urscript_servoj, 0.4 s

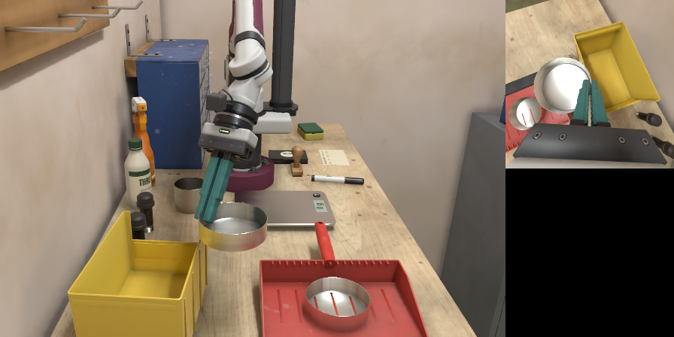R joints -2 29 105 -58 26 -112, 518 -57 169, 51 -28 -81, -48 -88 0, 4. Camera 1179 -5 514, -93 3 -38, 2 100 1
servoj([-0.0290, 0.5026, 1.8317, -1.0080, 0.4506, -1.9516])
rq_move(244)

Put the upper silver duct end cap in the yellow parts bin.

servoj([0.1459, 0.5200, 1.8040, -1.0016, 0.4589, -1.9744])
rq_move(255)
